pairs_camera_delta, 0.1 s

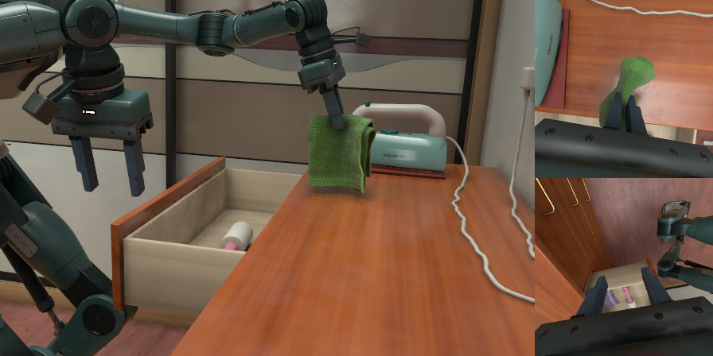R -197 6 700, 2 88 48, -97 -9 21, 55. L 135 -107 1031, 32 92 24, -35 35 -87, 8. Base. Camera 993, 4 -97 -24

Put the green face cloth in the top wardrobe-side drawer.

R: position x=+0 y=+0 z=+0 rotation rx=-0.1 ry=+0.0 rz=+0.0 | L: position x=-2 y=-8 z=+1 rotation rx=-2.7 ry=-1.6 rz=+1.4 grip=-8 | base forward=+0 left=+0 turn_left=+0.0
